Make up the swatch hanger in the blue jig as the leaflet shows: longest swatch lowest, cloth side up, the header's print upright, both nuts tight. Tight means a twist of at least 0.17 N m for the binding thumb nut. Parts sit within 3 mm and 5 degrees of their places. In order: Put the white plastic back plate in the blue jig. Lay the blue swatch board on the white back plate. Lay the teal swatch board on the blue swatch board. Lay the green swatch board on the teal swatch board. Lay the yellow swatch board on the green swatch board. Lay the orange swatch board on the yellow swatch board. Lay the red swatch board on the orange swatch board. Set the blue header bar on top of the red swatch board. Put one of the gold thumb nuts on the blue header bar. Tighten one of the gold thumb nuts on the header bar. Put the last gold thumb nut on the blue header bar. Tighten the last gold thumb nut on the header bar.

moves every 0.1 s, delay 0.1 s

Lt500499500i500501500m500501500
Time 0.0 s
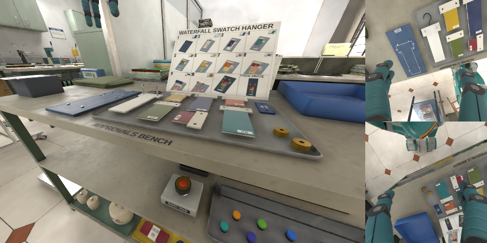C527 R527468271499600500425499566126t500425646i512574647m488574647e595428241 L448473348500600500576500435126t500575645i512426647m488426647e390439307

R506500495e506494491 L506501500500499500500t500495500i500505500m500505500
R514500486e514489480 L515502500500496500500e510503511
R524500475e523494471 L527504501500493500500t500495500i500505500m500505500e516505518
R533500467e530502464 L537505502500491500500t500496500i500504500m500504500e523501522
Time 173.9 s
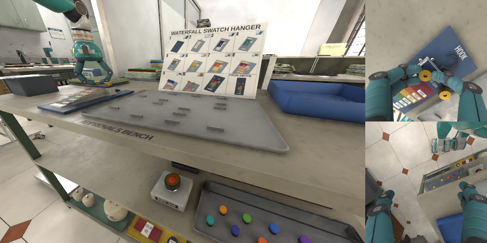C527 R577467222500600500425500566126t500425646i512574647m488574647e619436165 L412521376500600500593500537016t500517629i512484631m488484631e391441307

L500500500500538500500
L500500500501538500500e498503499
L500500500501538499500
L500500500500537499500
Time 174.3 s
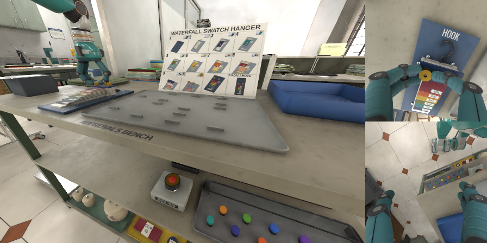C527 R577468222500600500425500566126t500425646i512574647m488574647e619436165 L412521375500600500598500482016t500517629i512484631m488484631e391442307

L499500500500538500500
L500500500500536500500e499504499
L500500500500522500500
hold
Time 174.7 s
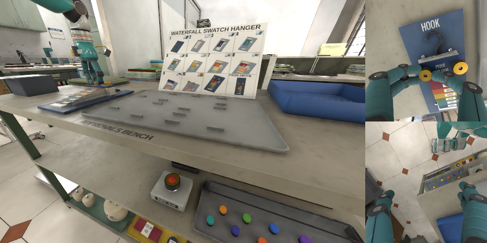C527 R577467222500600500425500566126t500425646i512574647m488574647e619435165 L411520375500600500576500435016t500517629i512484631m488484631e390442306

hold
hold
L500499500500513499500
L501499500500523499500
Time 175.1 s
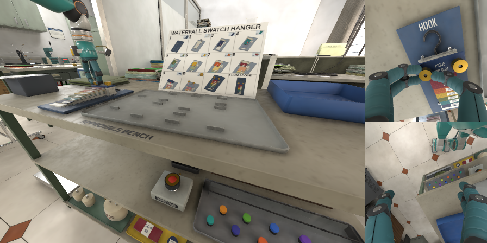C527 R577467222500600500425500566126t500425646i512574647m488574647e619436166 L411520375500600500573500432016t500517629i512484631m488484631e390442306

L501500500500517500500
hold
hold
Lt500490495i500509495m500509495
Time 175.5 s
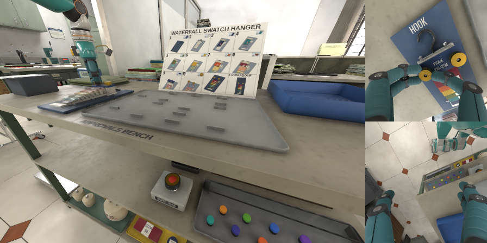C527 R577467222500600500425500566126t500425646i512574647m488574647e619436166 L412520375500600500559501419016t500517629i512484631m488485631e390442306

Lt500497499i500503499m500503499
Lt500501500i500499500m500499500
Lt500502500i500498500m500498500
Lt500503499i500496500m500496500
L499500500
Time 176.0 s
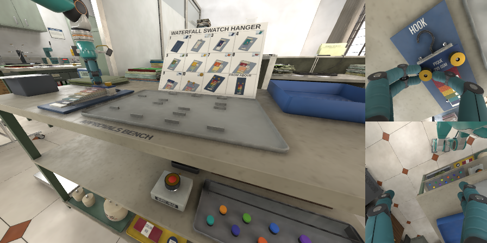C527 R577467222500600500425500566126t500425646i512574647m488574647e619436166 L412520375500600500559500419020t500519630i512482631m488483631e390442306

Li500498500
hold
L500498500t500503500i500497500m500496500
L500489500t500511501i500489500m500488500
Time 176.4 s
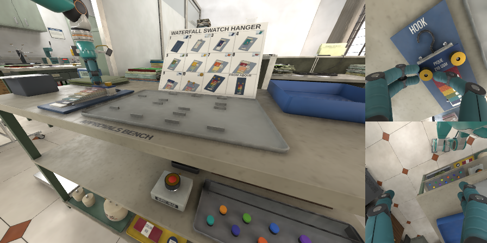C527 R577467222500600500425500566126t500425646i512574647m488574647e619436165 L412520375500600500559500419024t500521629i512480631m488481631e390442306

L499478498t500516507i500482508m500482508
L497467494t500515508e493501490
L496460489t500509506e491501486
L495458487e492499486
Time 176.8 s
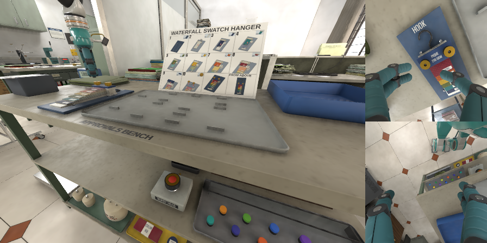C527 R577467222500600500425500566126t500425646i512574647m488574647e619436165 L411512374500600500559500419053t500535635i512465637m488465637e389442303

L495460487m500499500e494498488
L497470491e496500492
L498481494e498499496
L499491497
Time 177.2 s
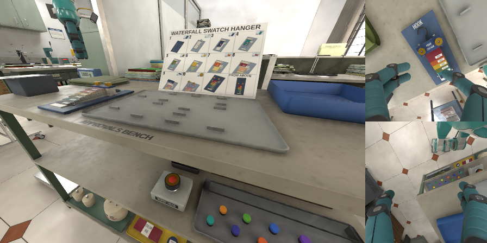C527 R577467222500600500425500566126t500425646i512574647m488574647e619436165 L409494369500600501559500419060t500539637i512462639m488462639e386442298

hold
hold
hold
hold
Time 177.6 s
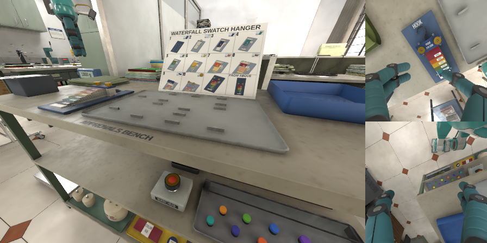C527 R577468222500600500425500566126t500425646i512574647m488574647e619436165 L409493368500600500559500419059t500539637i512462639m488462639e386442298

hold
hold
hold
hold
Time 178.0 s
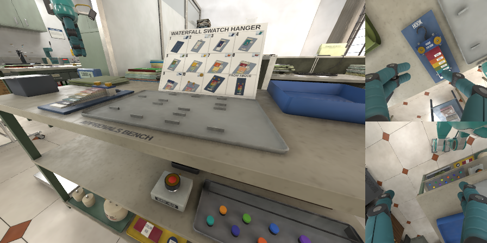C527 R577468222500600500425500566126t500425646i512574647m488574647e619436165 L409493368500600500559500419059t500539637i512462639m488462639e386442298

done
